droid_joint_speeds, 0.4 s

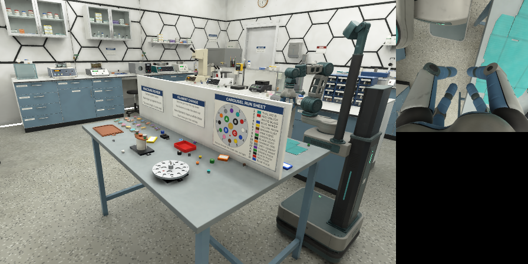R joints 6 -77 -21 122 1 78 15, 297 200 1021, 1 0 -100, 57 82 1, 38, tips 0 -29 157, 29 0 157, 0 28 157, -29 0 158. Torso joints 536. Base. Camera -545 1728 1407, 73 -60 -33, -64 -77 2

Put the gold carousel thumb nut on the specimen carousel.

[-0.01, -0.03, -0.02, 0.01, 0.03, 0.01, 0.01, 0.77, 0.000, 0.000, 0.000, 0.000, 0.000, 0.000, 0.000, 0.000, 0.000, 0.000, 0.000, 0.000, 0.000, 0.215, 0.001, 0.016]
